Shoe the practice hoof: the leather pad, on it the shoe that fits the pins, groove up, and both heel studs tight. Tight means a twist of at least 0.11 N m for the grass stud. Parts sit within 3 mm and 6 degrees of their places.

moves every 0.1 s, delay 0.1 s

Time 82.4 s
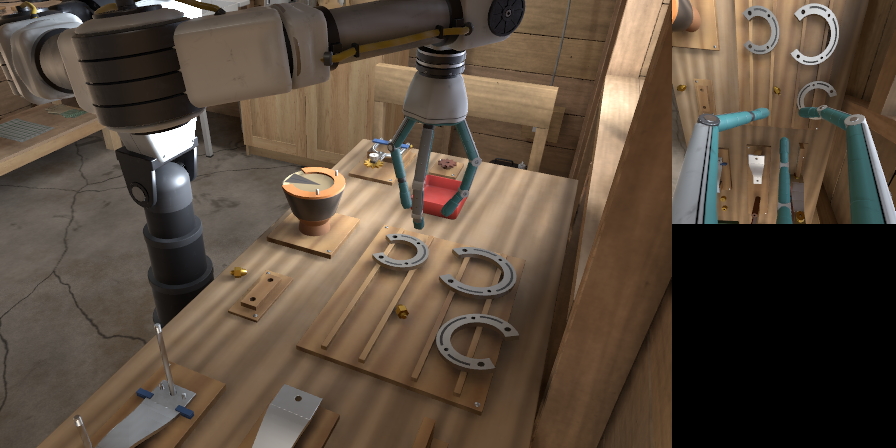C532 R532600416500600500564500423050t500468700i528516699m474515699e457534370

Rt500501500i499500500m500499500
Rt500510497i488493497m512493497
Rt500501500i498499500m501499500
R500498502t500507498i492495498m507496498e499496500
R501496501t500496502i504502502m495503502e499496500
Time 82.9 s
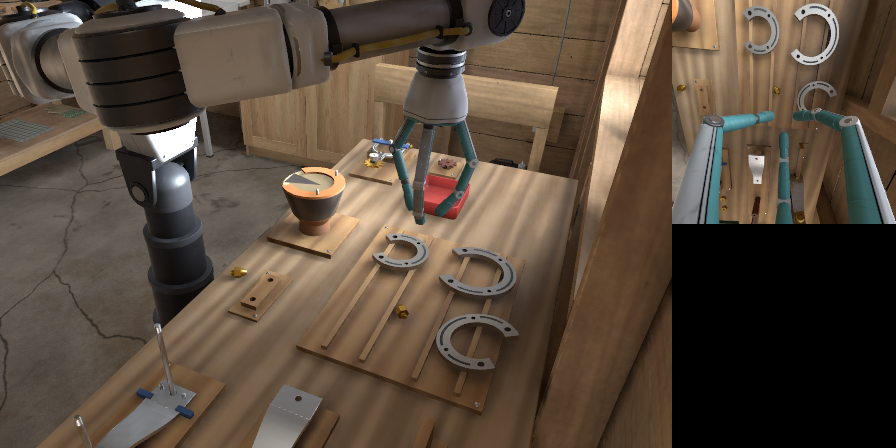C532 R533600416500600500564500423030t500477698i519511698m482510698e457534370

R502495500t500496501i505503501m494503501
R507498498500501499500t500489501i511507501m489507501
R513504494499501498500t500486500i513508500m487508500
R520518490499501497500t500484500i515508500m486509500
R525531488498501496500t500483500i515508500m485509500
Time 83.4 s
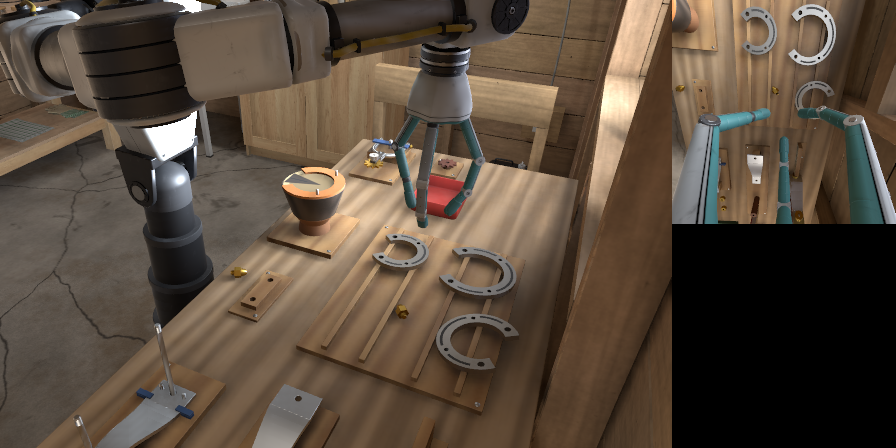C532 R534599415501600500563499423054t500466699i529517699m471517699e457533371

R528544486498501495500t500483500i515509500m485509500
R528552486498501495500t500483500i515509500m484509500
R527558487498502494500t500483500i515509500m484509500
R526560487498502494500t500483500i515509500m485509500
R524561488498502494500m490506500
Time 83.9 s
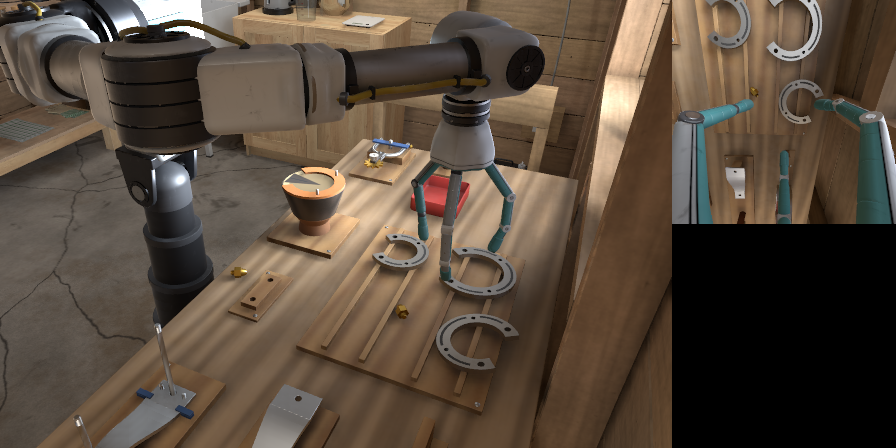C532 R545615410506600498562495422110t500438700i553531700m447531699e461541372

R522561489498501495500i506503500
R519557492499501495500
R515550494499501496500
R510537496
R506525497
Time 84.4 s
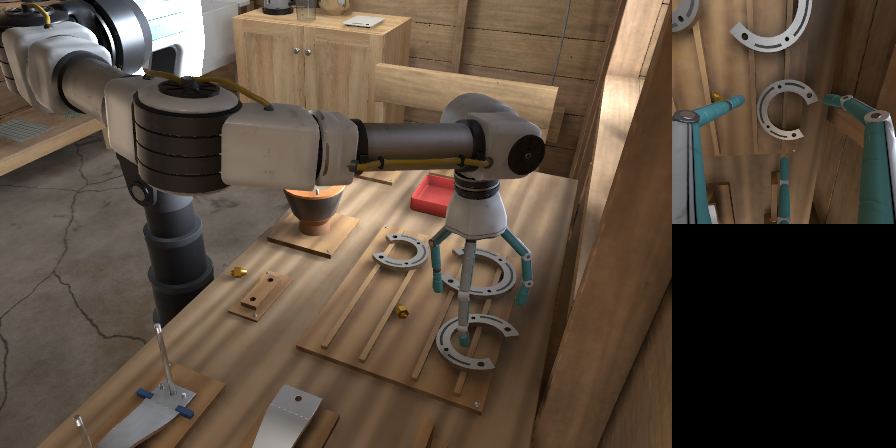C532 R554638405512599496560490421133t500427700i563536700m437537699e464553375

R503513500499500498500
hold
hold
hold
hold
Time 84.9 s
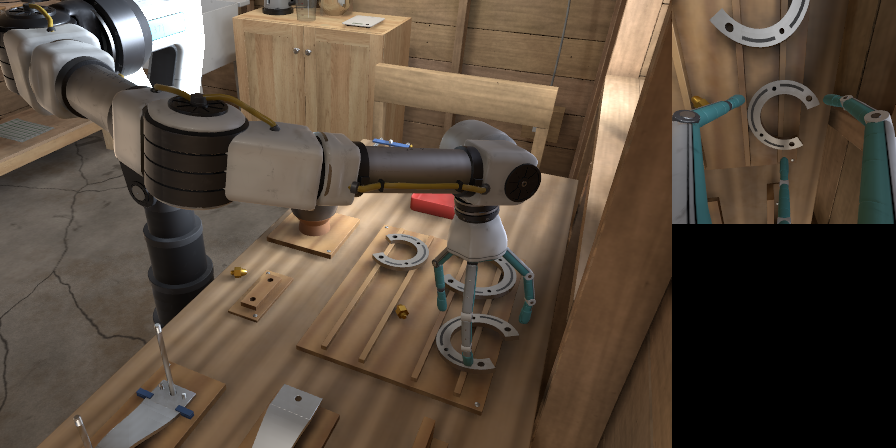C532 R556645404514599495559487421133t500427700i563536700m437537699e464556375

R500500501
R500502501
R500506500
R501509500
R501512500499500500500
R502513500
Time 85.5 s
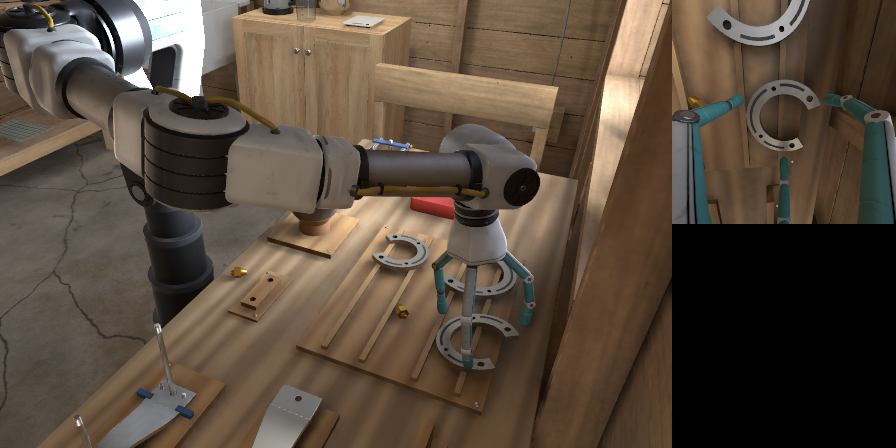C532 R556647404514599495559487421133t500427700i563536700m437537699e464557375

R502511501
R501509501
hold
Rt500506500i496498500m505497500
Rt500511500i491495500m510494500
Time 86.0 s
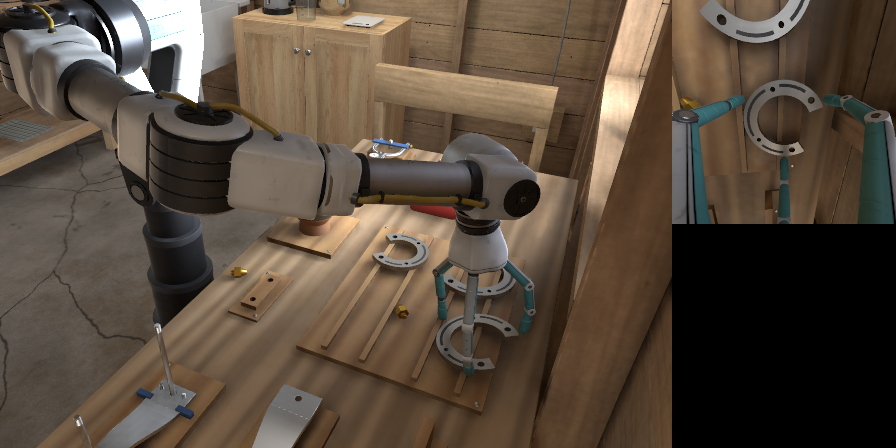C532 R557649404514599496560488421133t500427699i563536700m437537699e465559377

Rt500513500i490494500m511493500
Rt500515501i501501500m499500500
Rt500515501
Rt500506501i490495501m511494501
Rt500513501i477486501m524486501
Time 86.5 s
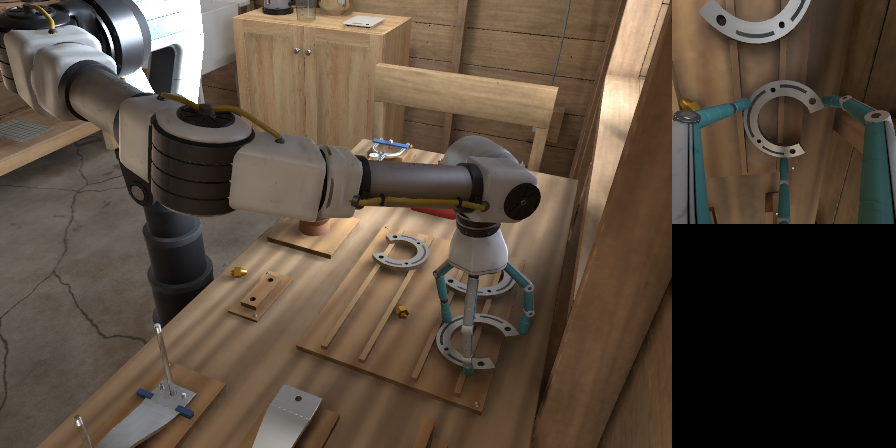C532 R557650404513599496560489421124t500438699i562536699m438536699e465560377

Rt500522500i466480499m535479499
Rt500523499i466481498
R499502501
R499499501
R499493500
R499486500
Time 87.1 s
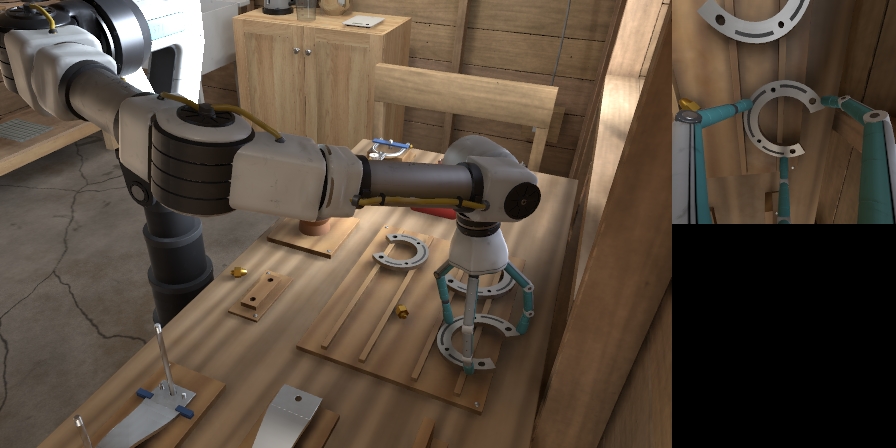C532 R557650404513599495560488421119t500440699i560534700m440534699e465560377

R499478500
R499476501
R500476502
R499481502
hold
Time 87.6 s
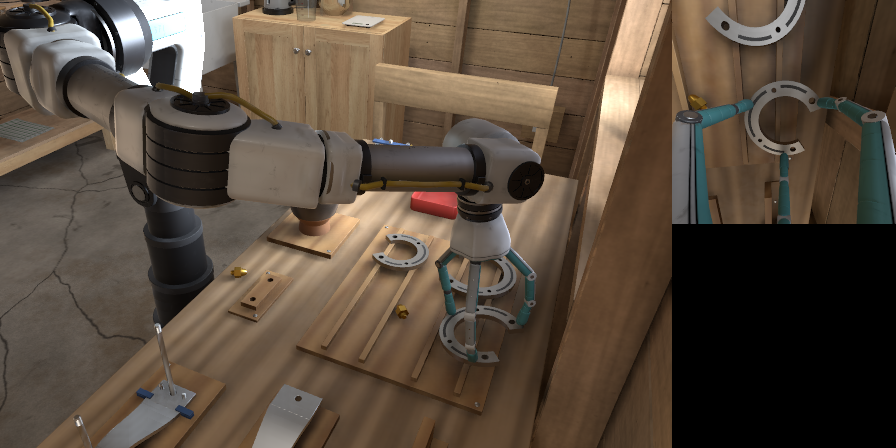C532 R557644404514599494559487421112t500441699i555531700m445532700e465556376

hold
hold
hold
R497492505501504500500
R493487510502510500500
R486478520503522500500e497487497
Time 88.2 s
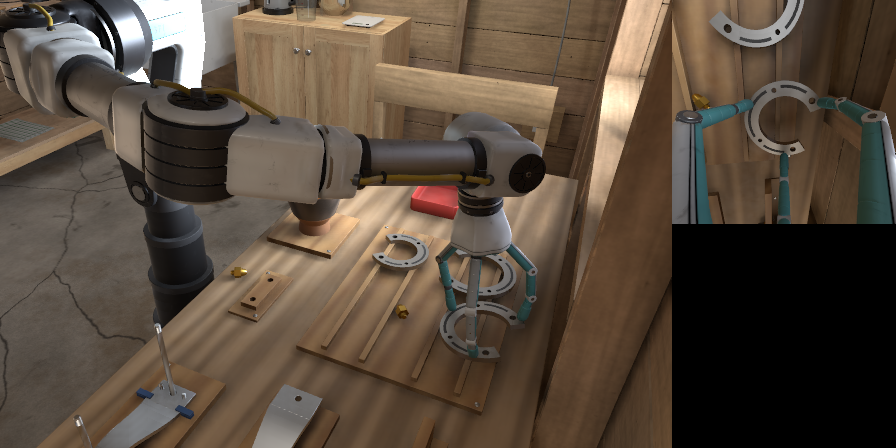C532 R557642404514599494559487420112t500441699i555531700m445532700e464555375

R477472531505532500500e498482497
R469468542506542501500
R462468550507548501500
R458470555507552501500
R456472557507554501500
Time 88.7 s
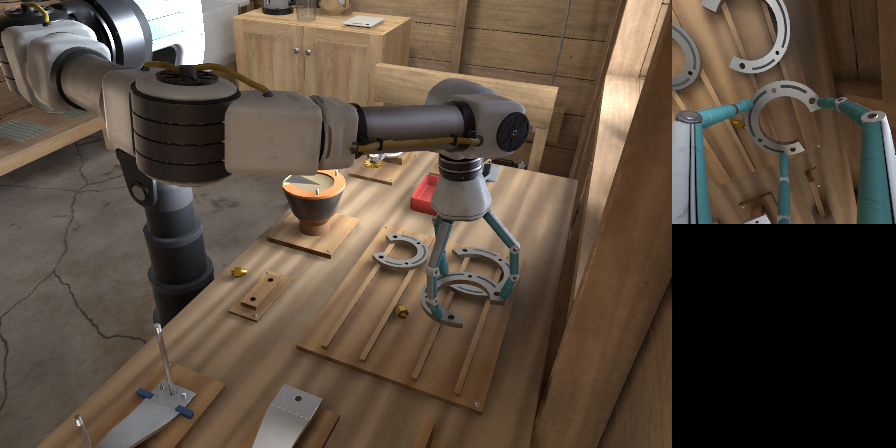C532 R548633415512599495522493403112t500441699i555532700m445532700e463548374

R455474559507554502500
R455475559507555502500
R455476560506555502500
R455478559506555502500
R454480560505555502500
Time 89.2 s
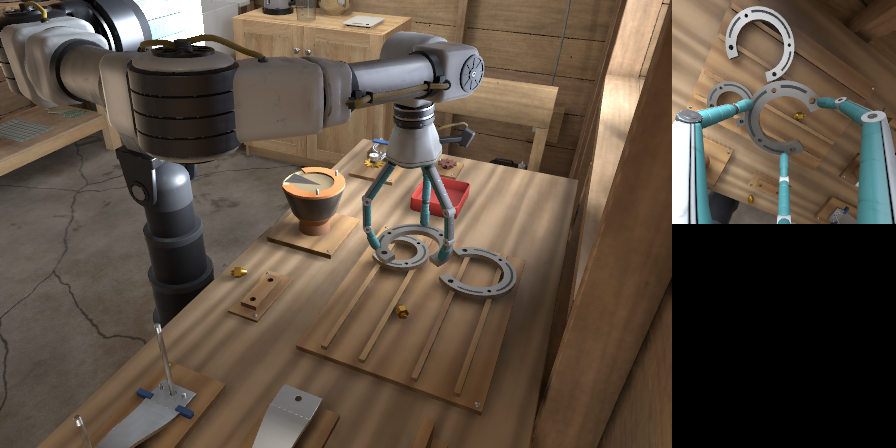C532 R531623437508600497452501412112t500441699i555532700m445532700e464543376

R454481559505555503500
R454482560504555503500e515485520
R454483561504555503500
R454484561503554503500
R454486561503554503500
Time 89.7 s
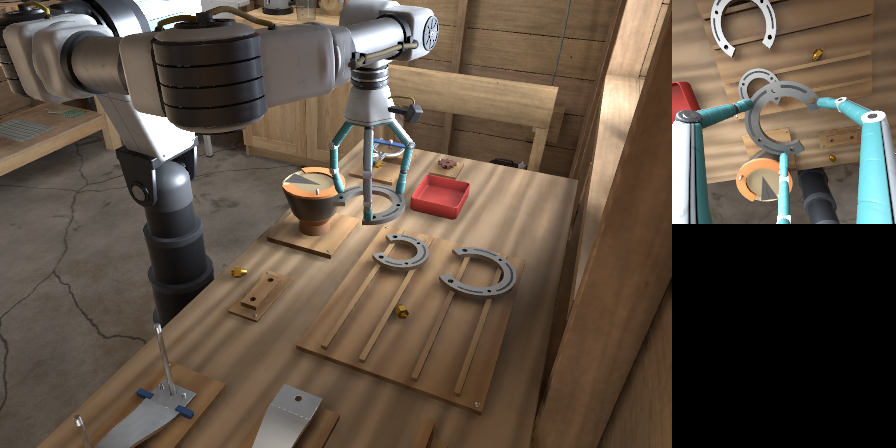C532 R514617460503600499406503466112t500441699i555532700m445532700e470538383

R454489560503555503500
R455493559502554504500
R459500553502550504500
R464506546501543503500
R475510532501532502500
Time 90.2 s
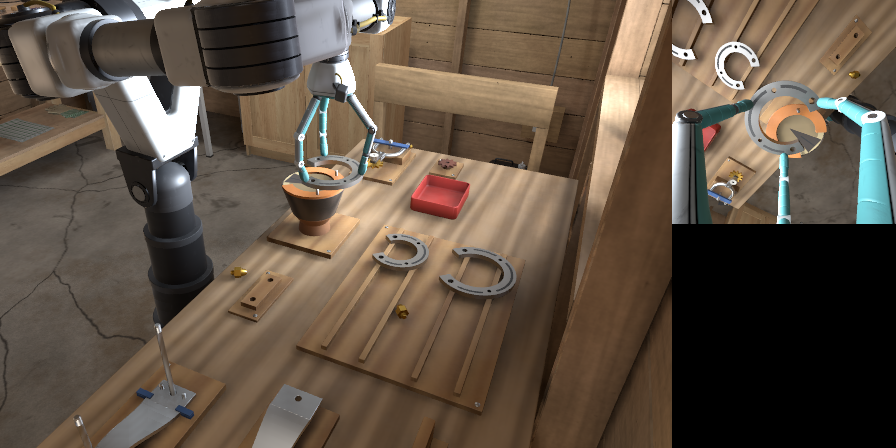C532 R496613483499600501407499536112t500441699i555532700m445532700e478533396

R484510521500520501500
R492506510500511501500
hold
hold
R499499502
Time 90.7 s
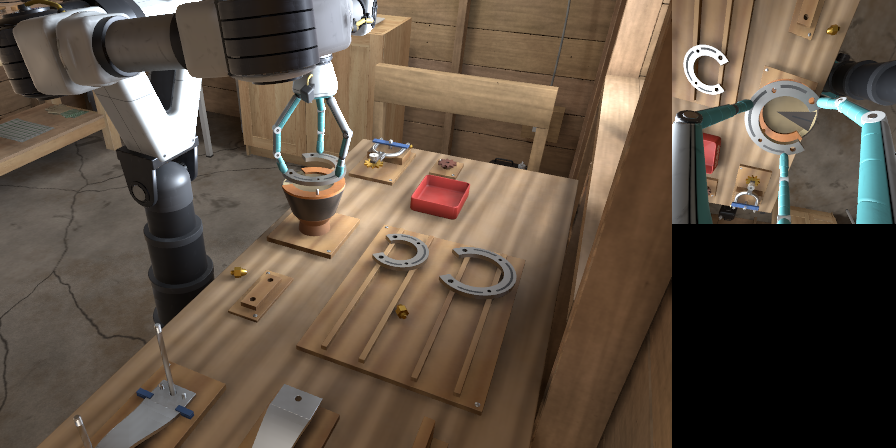C532 R490617491498600502421497561112t500441699i555532700m445532700e481534402

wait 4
R500499501
hold
hold
R500499502
R500499502500500499500
R499501501
R499502501
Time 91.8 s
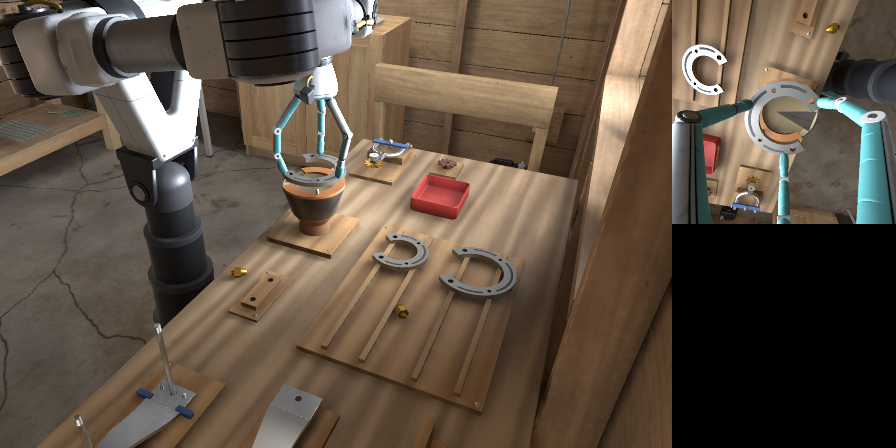C532 R490618491498600502421497562112t500441699i555532700m445532700e481534402

R499504500500499499500
R499506501
R499509501
R499510501
R499509501
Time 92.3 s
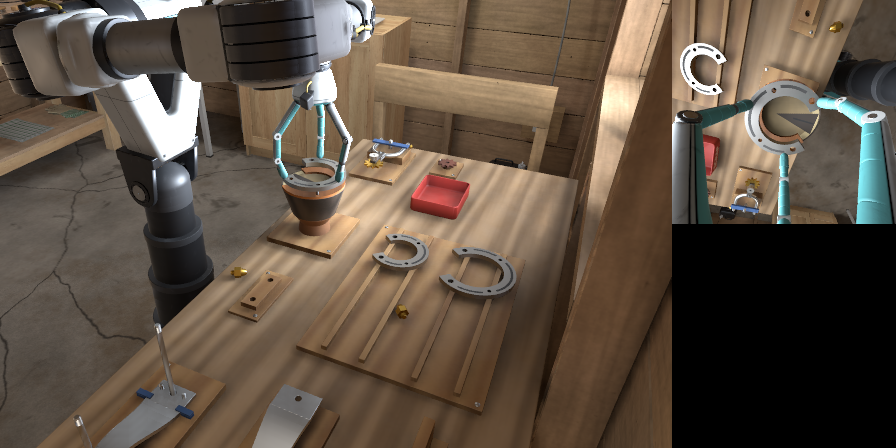C532 R490620491498600502421497561111t500441699i555532700m445532700e482535402

R500508503
Rt500512500i481485500m495503501
Rt500507501i489489500m487508502
Rt500503501i494492501m483510502
Rt500500501i497495501m485508501
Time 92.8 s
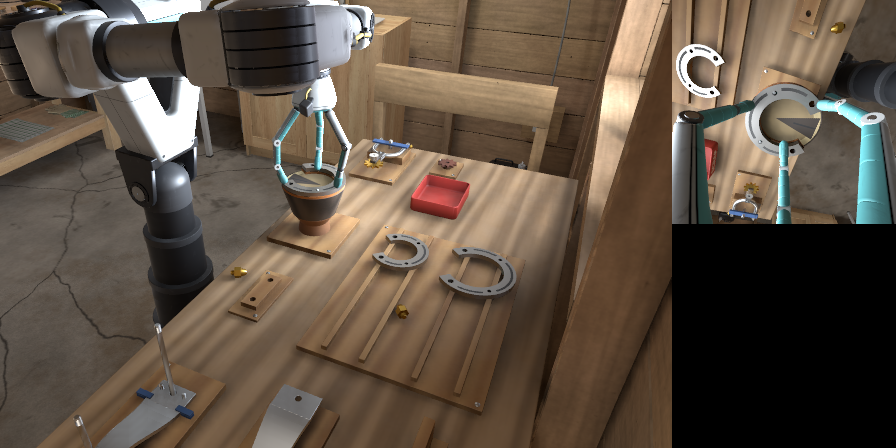C532 R489623490499600502421498561095t500443699i553533700m464521700e482537402

R500500504500500500500t500503500i494495500m493504500
Rt500510500i484490500m502499500
Rt500518499i474484498m512493498
R500498502t500519499
hold
Ri474483498
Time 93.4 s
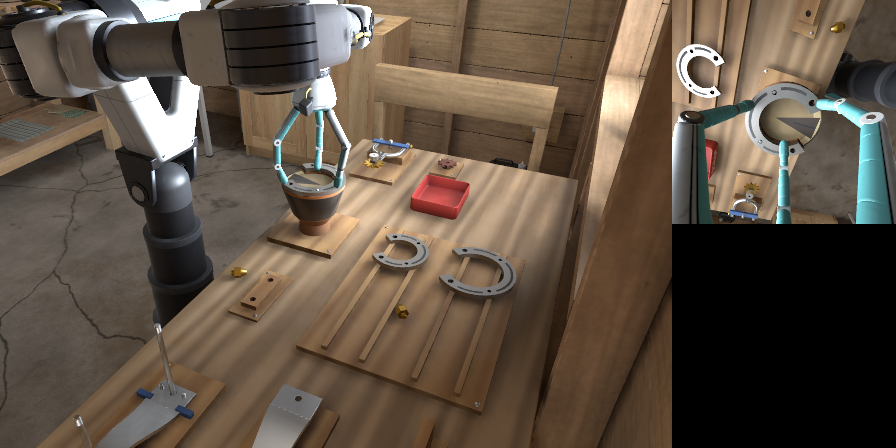C532 R489623490499600501421498561089t500443699i553533700m470517698e482536403

hold
hold
R500500504t500516499i477482498m499501501
Rt500506500i488488500m488507502
Rt500491500i504498500m472516502
Rt500482500i512503499m467519500
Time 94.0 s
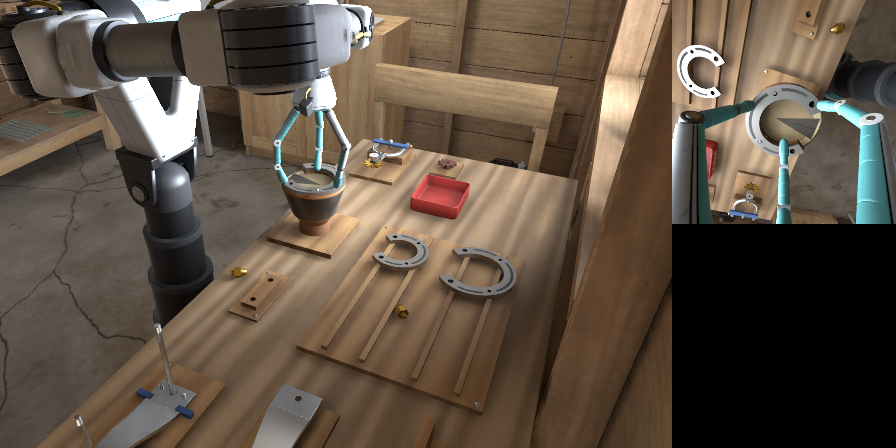C532 R489623490499600501421498561093t500443699i552533700m466520700e482536402

R500499503t500481500i514505499m475514499
Ri510505499m470517498
Rt500498500m488506499
Ri499500500m498501500
Ri499500500m503498501
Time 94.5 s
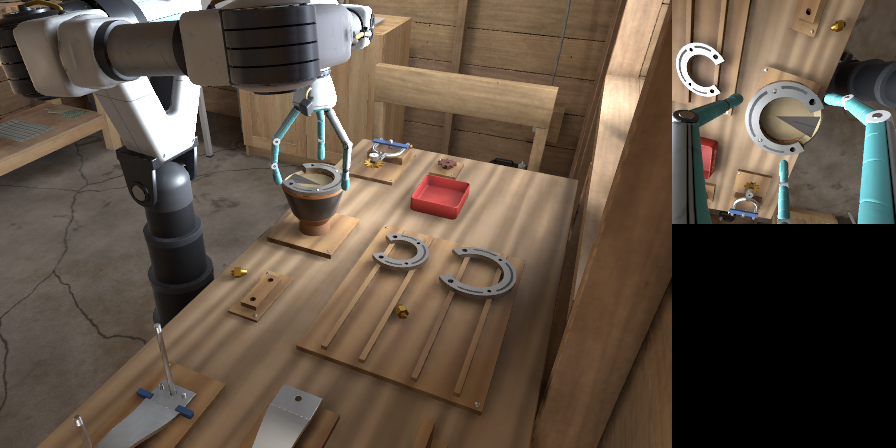C532 R489623491499600502421498561140t500425700i565537699m432539699e482536403

R500496501
R498492501t500504500i497498500m503498500
R495484496500501501500t500509500i492495500m507496500
R488479487501502502500t500512500i489493500m510494500
R479481474502504504500t500512500i489494500m510494500
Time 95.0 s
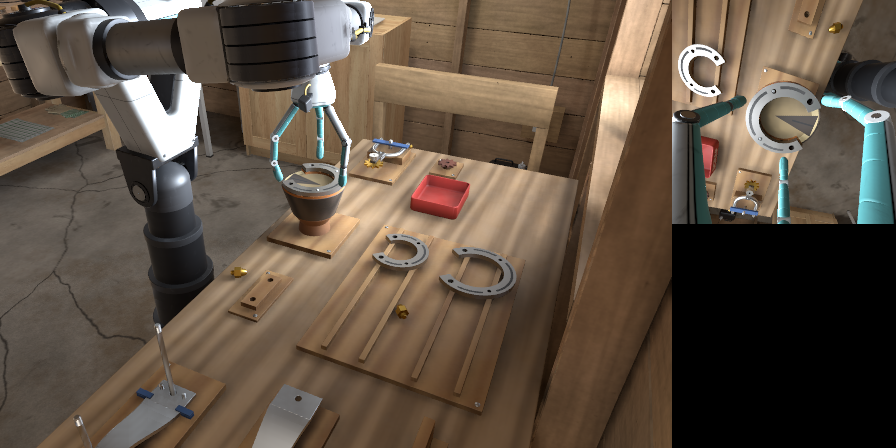C532 R489620490498600502421498561125t500432700i559534699m439535700e481535402

R469488462502505506500t500512500i489494500m510494500
R461500452503506508500t500512500i489494500m510494500
R457510448503507509500t500512500i489494500m510494500
R455520447503507509500t500512500i490494500m510494500
R456527448502507509500t500512500i490494500m510494500
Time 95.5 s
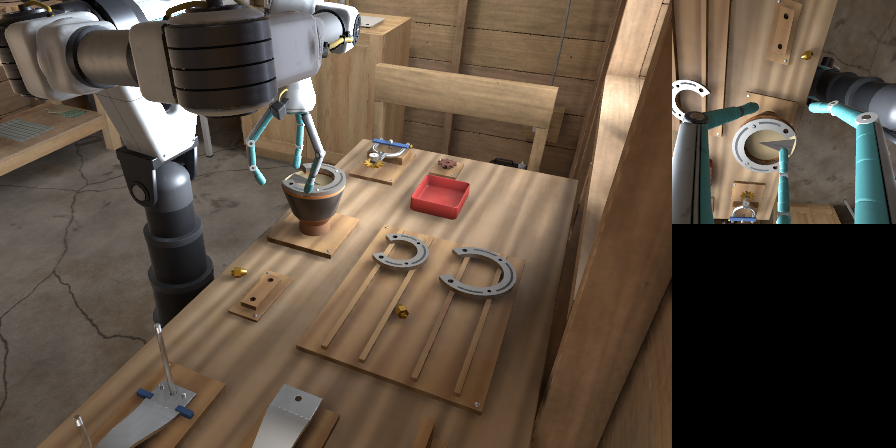C532 R476618474490599506426489567086t500452700i541524699m455526700e471536385

R457534450502507509500t500512500i490494500m511494500
R459539454502507510500t500512500i490494500m511494500
R462546460502507510500t500512500i490494500m511494500
R467552468501506509500t500512500i490494500m511494500e459534471
R475554480501506508500t500511500i490494500m511494500
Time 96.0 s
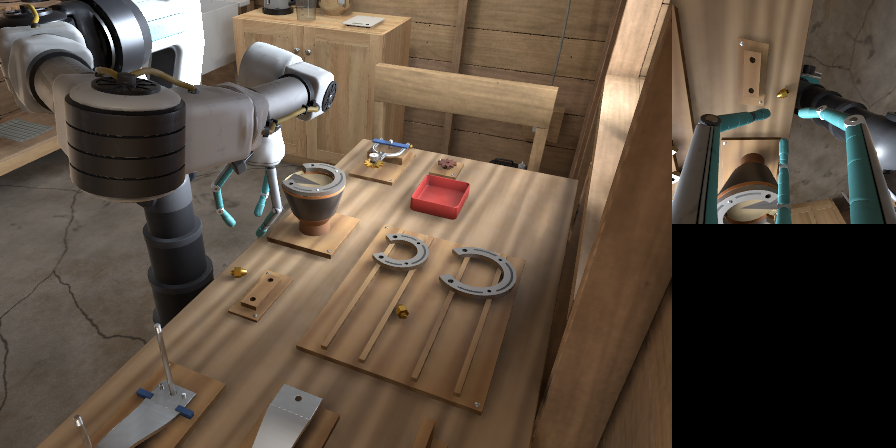C532 R459632456479597511435478573048t500472700i526515699m472516700e452548365

R483550490500505507500t500505500i496498500m509495500
R490539498t500503500i496498500m505497500
R495527501500502503500t500504499i496497499m504498499
Rt500501500i500499500m501500500
Ri499500500
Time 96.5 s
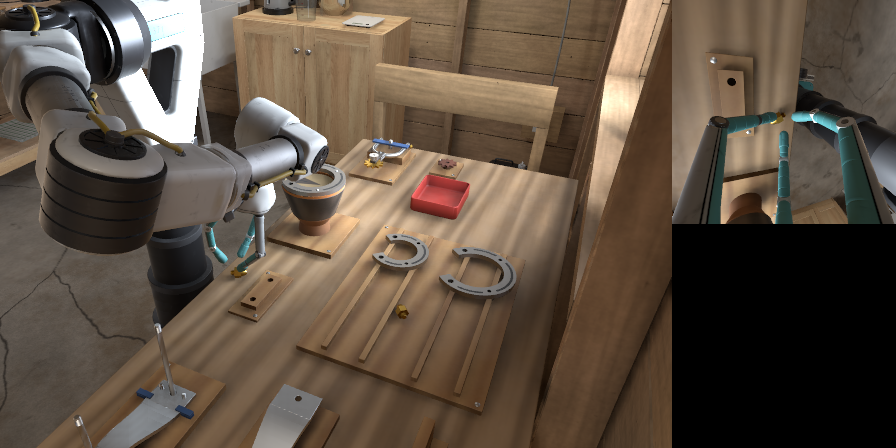C532 R453649452473595513441472576025t500482699i517510699m483510699e446560361

hold
hold
R499501501
R498502501
R497505501
R496507501
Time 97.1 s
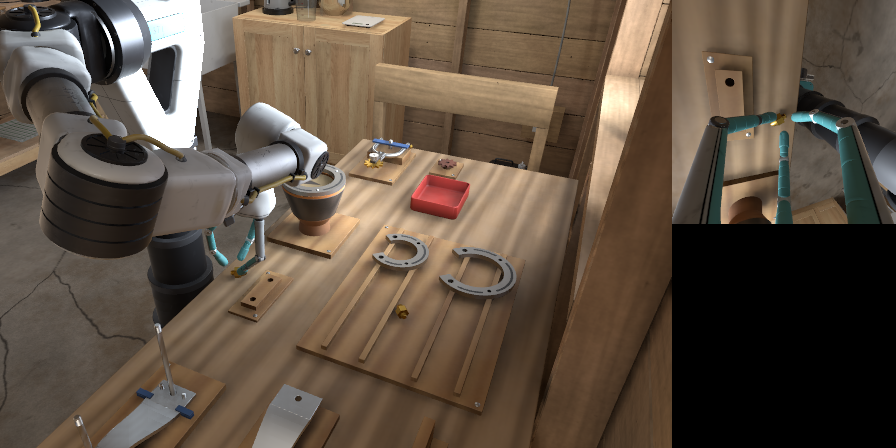C532 R453650452472595514441472576027t500480700i517510699m483510700e446561361

R496509501
R496510501
R496509502
R497507502
R498505502
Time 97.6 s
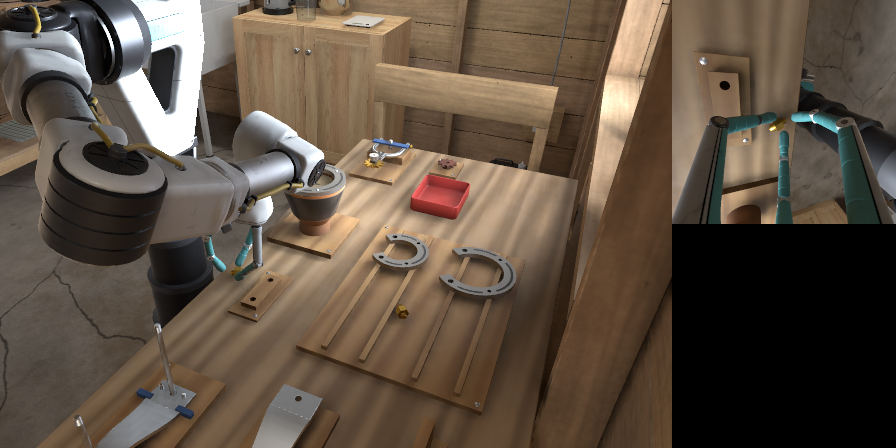C532 R452654452472595514441472576027t500480700i517510699m483510700e445563361

R499502502
hold
Rt500502500i499499500m502498500
Rt500505500i497498500m504497500
Ri497498500m504497500
Rt500499500i497498500m500499500
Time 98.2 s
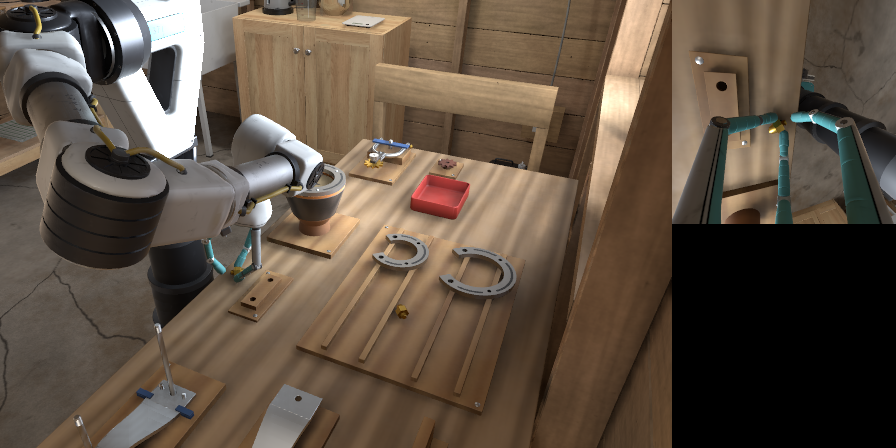C532 R451655452472595513441472576023t500483699i516509699m484509700e445564361

Ri497498500m500500499
Rt500503499m505497498
Rt500507498i495497498m509495497
Rm508495498
Rm506494498
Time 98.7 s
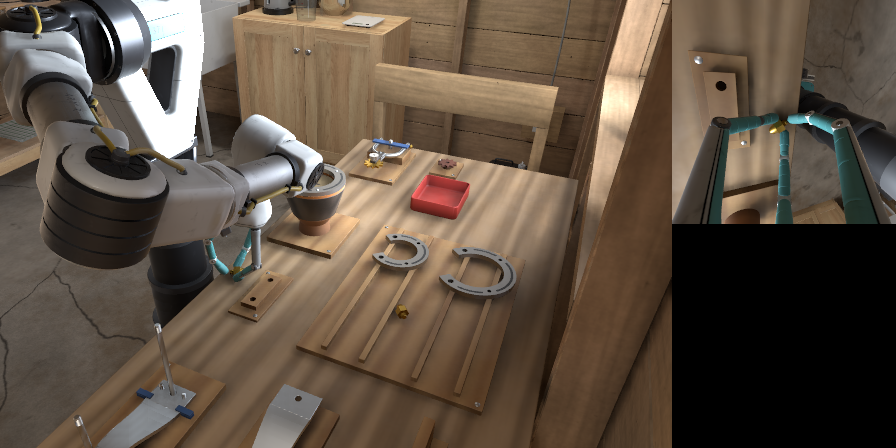C532 R451655452472595514441472576017t500484699i511507699m486510699e445564361

Rt500505499m505493498
hold
R500497501
R500494501
R500487501
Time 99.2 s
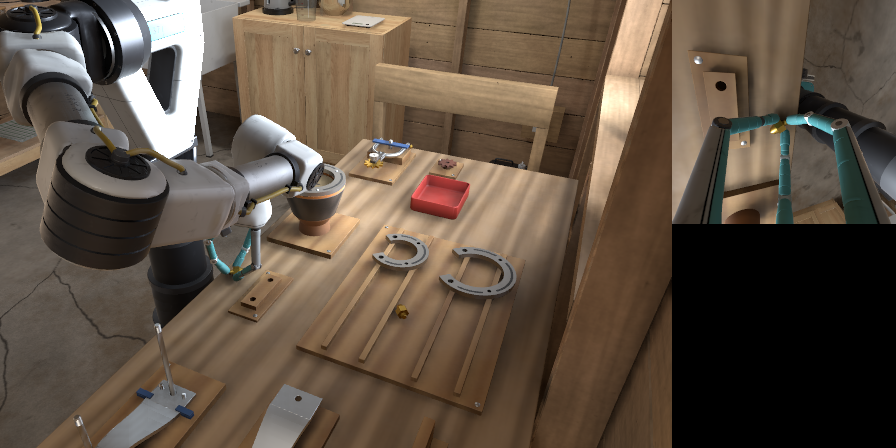C532 R451655452472595514441472576015t500485699i509506698m487510699e445564361

R499480501m505492498
R499478502
R499479502499500500500
hold
R500492501
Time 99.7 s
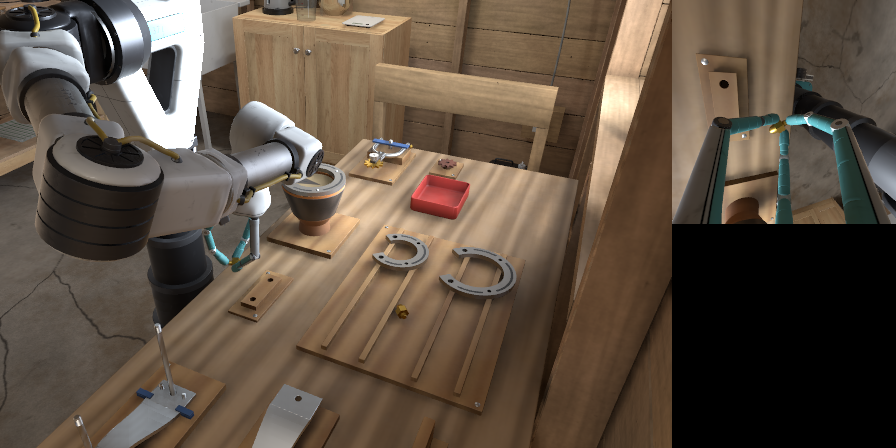C532 R451649452473595513441472576015t500485699i509505697m485509700e445561360

hold
hold
hold
R502494503501496499500e499494498
R505488505502490497500t500504499i501500500m505494498e503490501
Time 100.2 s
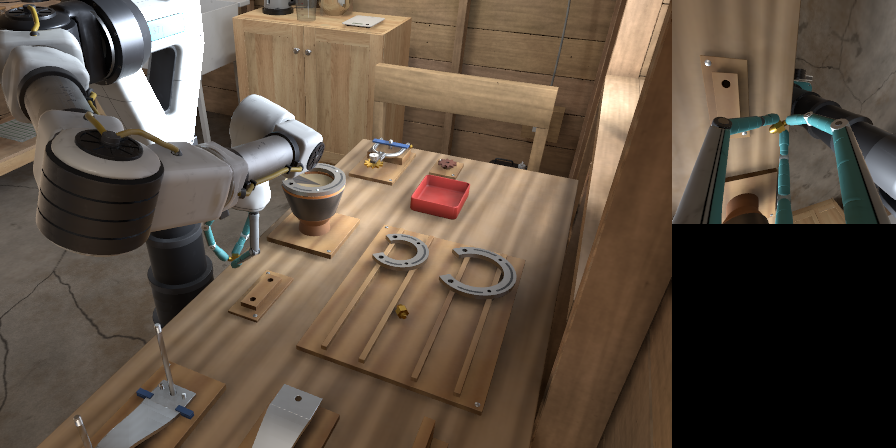C532 R451647452472595513441473576015t500485699i509505697m485509700e445560360

R512478508505478494500e509484506
R521470512506466492500
R530464517508455490500t500503499m504494498
R538461521508448488500
R543462524509444488500m504495498
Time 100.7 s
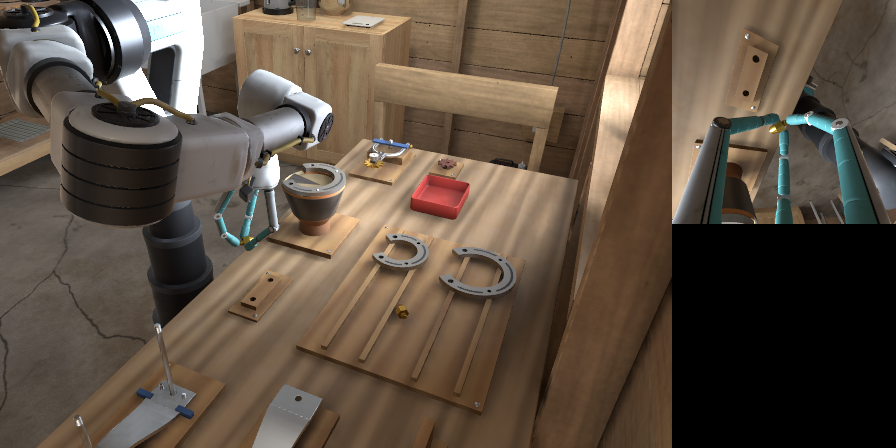C532 R459638455477597510416475547016t500485699i510505697m485509700e450554363

R547463525508442487500
R548466527507441488500
R550468527506441488500e530482530
R551471528504440489500i501501500e530483532
R551473528503440490500e528485532
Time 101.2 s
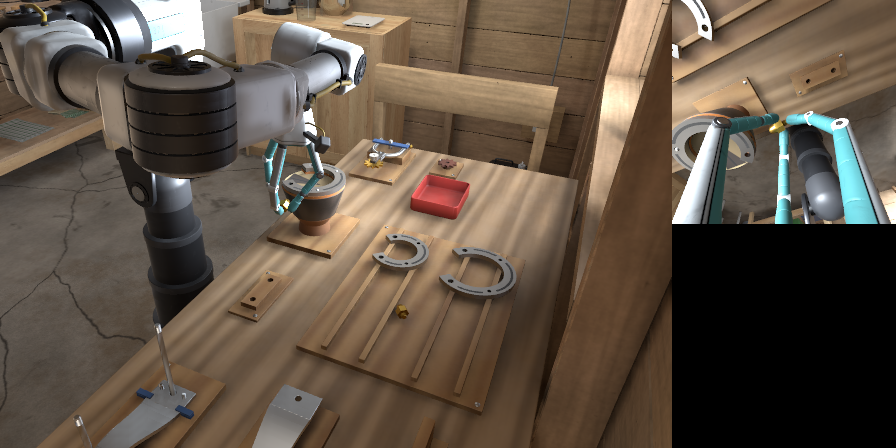C532 R478625464486599506405488472016t500485699i510505697m485509700e463547374

R552477528502440490500e527488534
R551483528501441491500e525492533
R546493525500446491500
R539501522500454493500
R527507515499466495500
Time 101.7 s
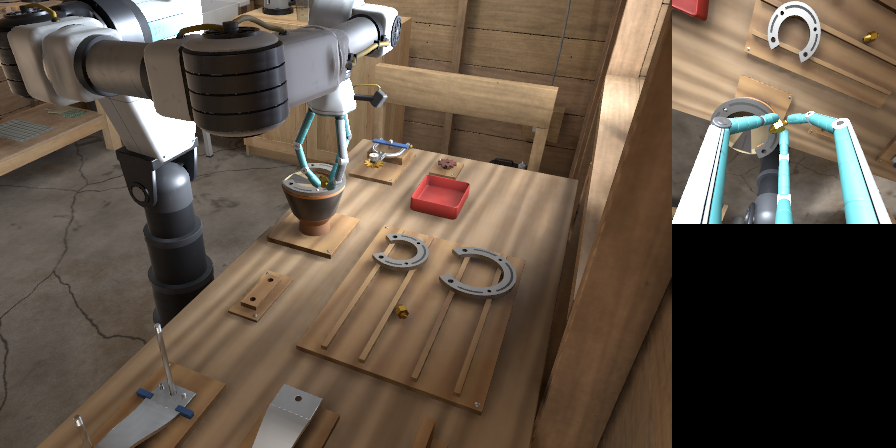C532 R498618474496600501450499413017t500485699i510506698m485509700e474542388

R516509510499478496500
R508511505
R502511503
R500512502
R499512502
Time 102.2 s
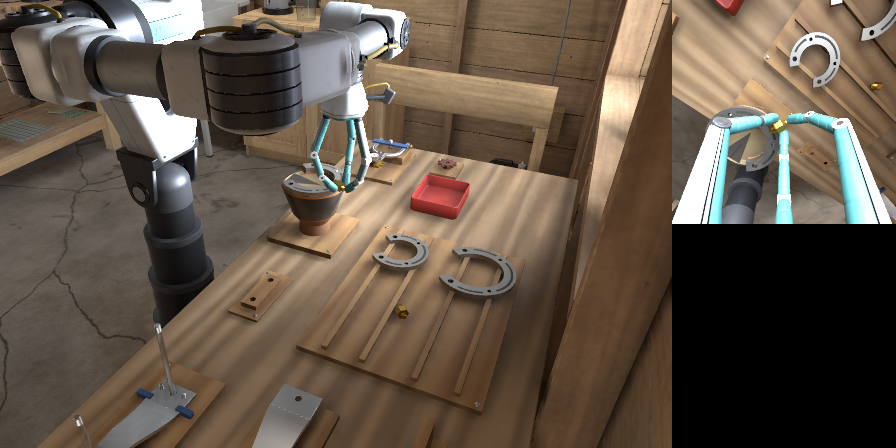C532 R504622477500600499473499404017t500485699i510506698m485509700e478544393

R499510502
R499509502
R500505501
R500501501
R500494500
